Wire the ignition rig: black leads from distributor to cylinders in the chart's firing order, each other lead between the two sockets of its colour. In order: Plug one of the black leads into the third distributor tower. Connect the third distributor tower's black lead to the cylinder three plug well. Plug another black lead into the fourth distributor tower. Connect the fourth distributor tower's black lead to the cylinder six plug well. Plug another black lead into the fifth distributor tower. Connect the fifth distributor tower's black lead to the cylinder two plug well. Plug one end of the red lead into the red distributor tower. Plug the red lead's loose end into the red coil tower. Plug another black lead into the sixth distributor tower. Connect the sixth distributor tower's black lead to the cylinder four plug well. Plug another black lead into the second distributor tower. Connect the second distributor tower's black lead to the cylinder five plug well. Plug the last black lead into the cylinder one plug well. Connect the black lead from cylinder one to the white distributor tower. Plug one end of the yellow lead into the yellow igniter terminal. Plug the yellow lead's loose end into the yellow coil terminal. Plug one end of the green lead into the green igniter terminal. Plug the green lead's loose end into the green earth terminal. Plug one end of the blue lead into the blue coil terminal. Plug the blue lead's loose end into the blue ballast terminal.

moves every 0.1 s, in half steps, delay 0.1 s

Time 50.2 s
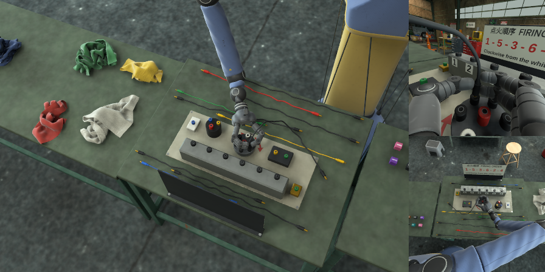C562 R517911452517514402402494482008t500484658i515514659m485515660e480801580

Rt500506497i500496498
Rt500512494i500491496m500490495
Rt500518489i500486493m500484492
hold
Rt500518489i500486493
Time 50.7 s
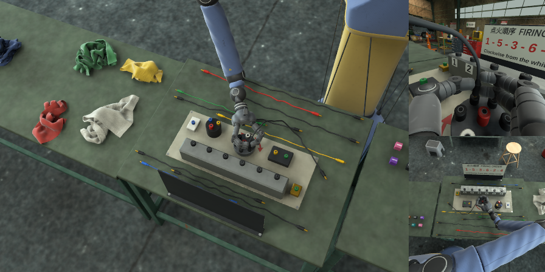C562 R517911452517514402402494482006t500486658i515513659m485515660e480801580

Rm500484492
hold
R503496501i500486492
R503504501
R501514502
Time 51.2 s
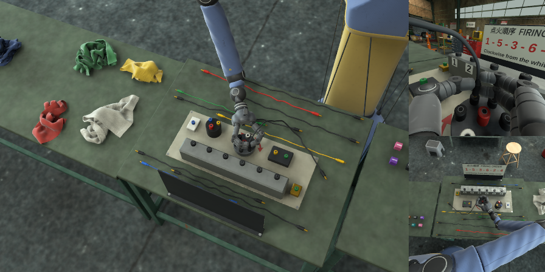C562 R517911452517514402402494482006t500486658i515513659m485515660e480802580

R501522502
R501530502
R501534502
R499534503
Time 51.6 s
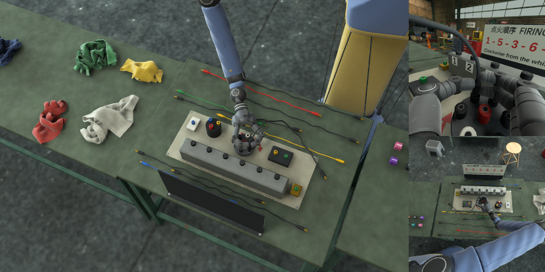C562 R517913452517513402402494482006t500486658i515513659m485515660e481804579

hold
R498530501
R498518501
R498506501
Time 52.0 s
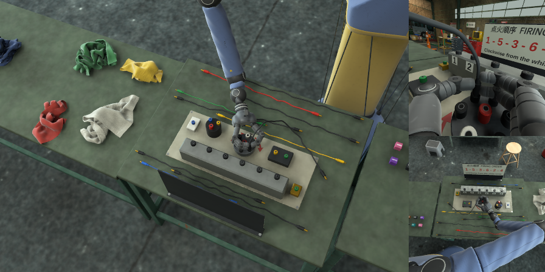C562 R517913452517514402402493482006t500486658i515513659m485515660e481803579

R498504501e500502496
Re502506488
hold
hold
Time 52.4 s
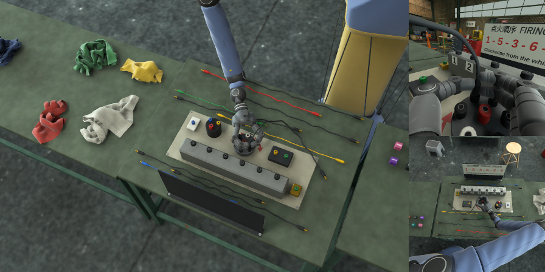C562 R517913452517514402402494482006t500485658i515513659m485515660e480803579

R501504502
R501500502
R498498501
R498496501
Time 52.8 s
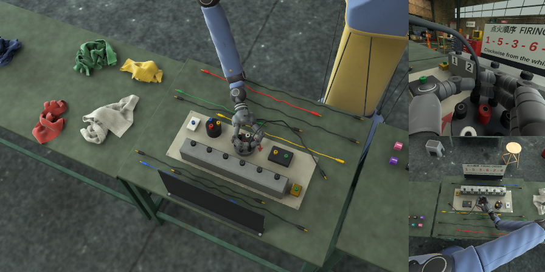C562 R517913452517514402402494482006t500485658i515512659m485515660e480802579

hold
hold
R500502500
R500508500
R499506503t500513492i500491495m500489494
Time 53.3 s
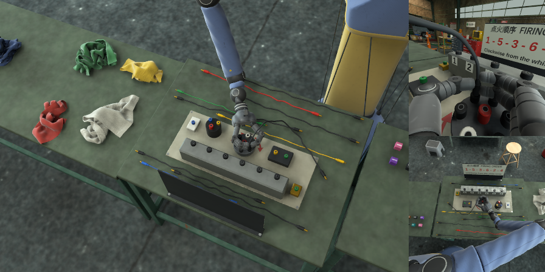C562 R517913452517514402402494482006t500486658i515513659m485515660e481803579

R499502503t500502498i500500499m500497498
Rt500495501i500506501m500504500
Rt500494501i500507501m500505500
R499498509t500495501i500506501
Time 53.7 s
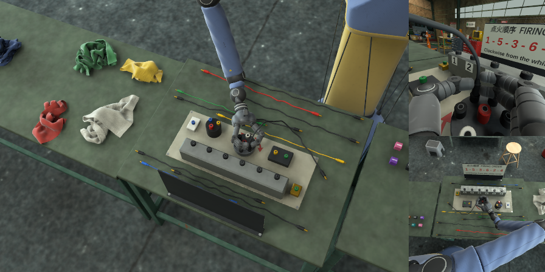C562 R516913452517514402402494482011t500482658i515515659m485516660e480803579

R500490520i500503501
R500486530
R498486536t500501500
R499490524t500501500i500499500
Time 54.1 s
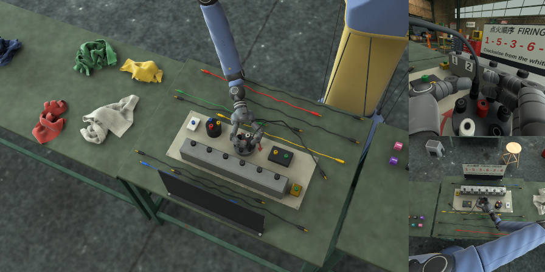C562 R516912457517514402402494482019t500478659i515520660m485520660e480800583

Rm500499500
hold
hold
R491492525
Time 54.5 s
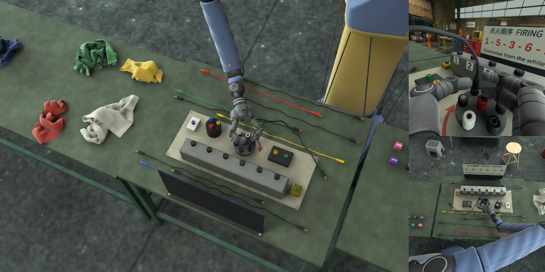C562 R515911459517514402402494482017t500479659i515519660m485519660e480800584

R481488552
R471486575
R465478587501500502500
R466452579505498507500
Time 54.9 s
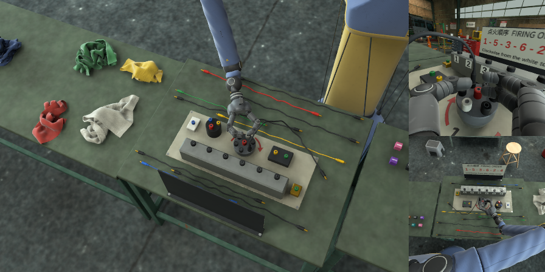C562 R510909471517514402402494482017t500479659i515519660m485519660e479793594

R476426560511496511500
R490412533515494520500
R506406508515492531500
R525414492515488541500
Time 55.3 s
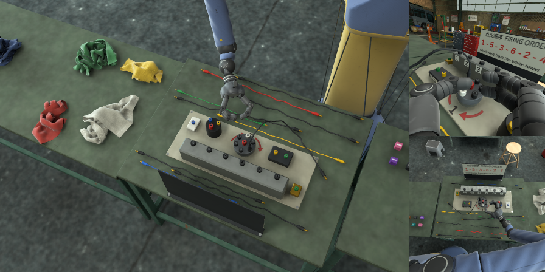C562 R505894482517524405404484479017t500479659i515519660m485519660e481771613

R540434481513480557500
R552458474511472567500
R554476468508468570500e505490513
R557490469506464569500e501504502
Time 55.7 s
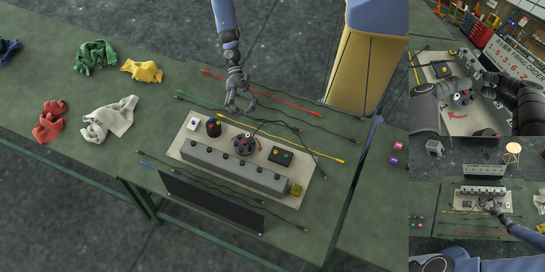C562 R514882477516540410424447462017t500479659i515519660m485519660e484762622

R560496468506462569500
R563502469506462569500
R566504466507458567500
R568508465508456564500
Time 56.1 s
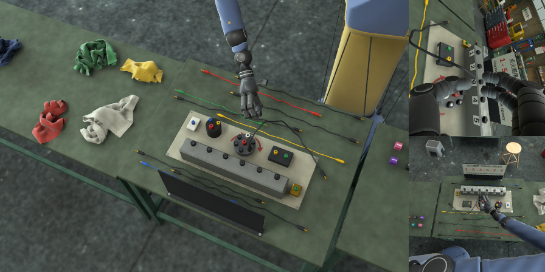C562 R527883470516552416474420445017t500479659i515519660m485519660e482765617

R569514464509456561500
R571518463512454560500
R573520462515452557500
R578524458518450553500
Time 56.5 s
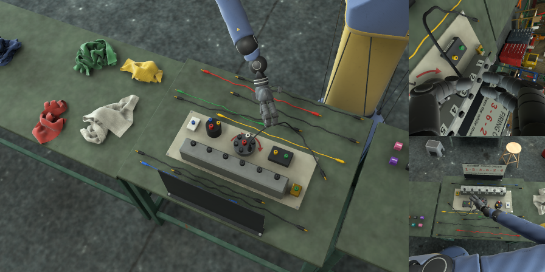C562 R542887462516566427533426441017t500479659i515519660m485519660e479775603

R577528456520450548500
R578532458521450543500e494556372
R572532461521454539500
R571532461523456534500
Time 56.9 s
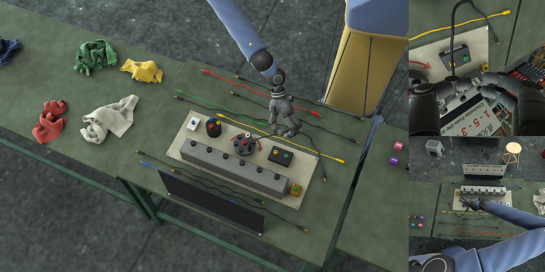C562 R558895453515581443575453454017t500479659i515519660m485519660e478788576

R569532464523458529500
R567532463524458525500
R568534465525458522500
R568538465524458520500e544524349
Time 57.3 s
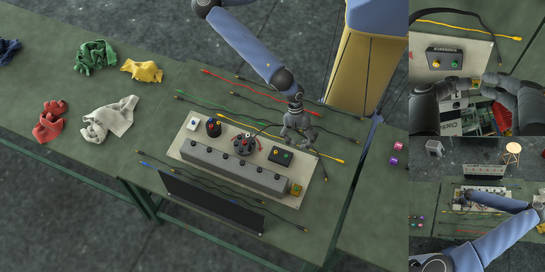C562 R573903445513591461595477477017t500479659i515519660m485519660e483797543

R567538463523458518500
R567544463524456516500
R568550465526454515500
R563556469524458511500
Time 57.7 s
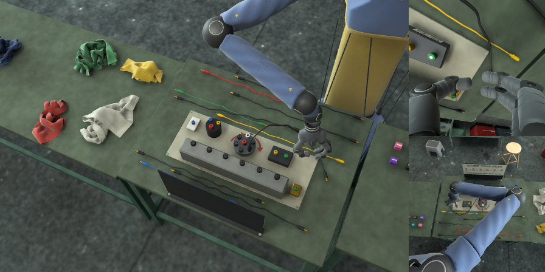C562 R587913437510598482599491508017t500479659i515519660m485519660e497802511

R548562475518470507500
R532566484510480504500e548532445
R516558496503490503500e527526476
R505540502
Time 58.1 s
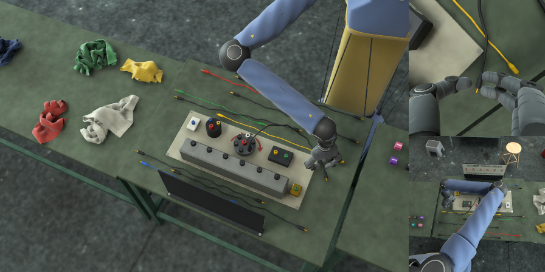C562 R596927432508600495596494528017t500479659i515519660m485519660e508808498

R502518504
hold
R503496501500500500500
hold
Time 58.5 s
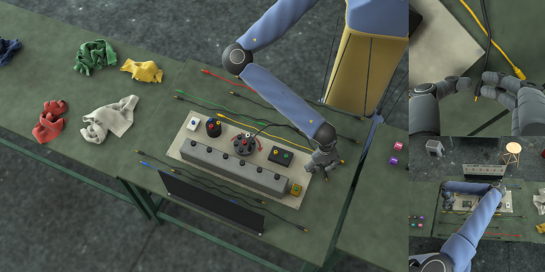C562 R596931432507600495596494529017t500479659i515519660m485519660e508810498

hold
R509498492500510500500
R515498485500518500500
R518502486500516500500
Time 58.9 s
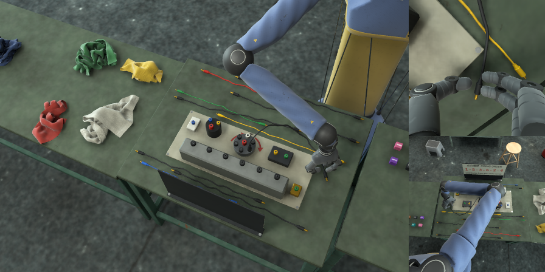C562 R597931430507600495597494522017t500479659i515519660m485519660e510811496

R515504489500514500500
R508502494
hold
hold
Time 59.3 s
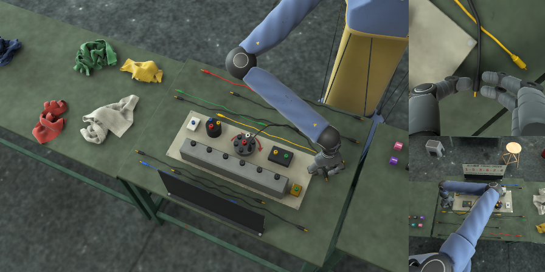C562 R599933429507600495598494516017t500479659i515519660m485519660e511812495

R503498501498502501500
R504500498498508501500
R506502498499512503500
R507504495499508503500
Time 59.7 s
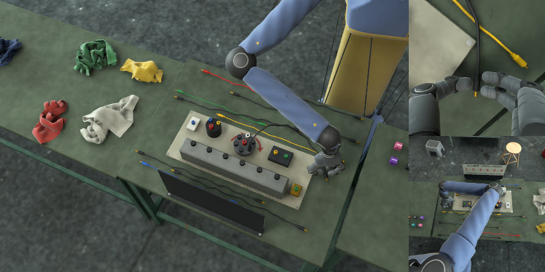C562 R599933428506600494599495511017t500479659i515519660m485519660e512813495

R506506493
R504506494
R503504497
R503504497
